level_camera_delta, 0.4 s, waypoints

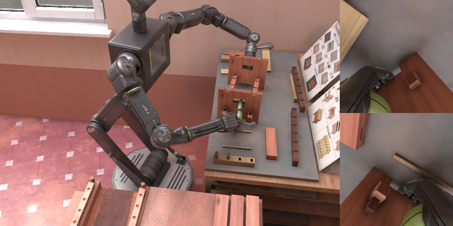R 290 1103 1287, 35 -4 94, 1 100 3, 91, tips 15 -8 124, 21 98 125, 3 98 126, -12 99 121, -28 96 107. L 378 1094 1567, -31 4 -95, -3 -100 -3, 91, tips 15 2 124, 21 -104 124, 4 -103 125, -13 -103 121, -28 -98 106. Base. Camera 1972, -3 65 76, 100 4 0

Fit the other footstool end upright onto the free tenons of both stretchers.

R504499516502500499485t502549498i499475502m500487499r500493501l500498501 L493497479498502501485t502454496i499529504m500515501r501507501l500500500 B500500500
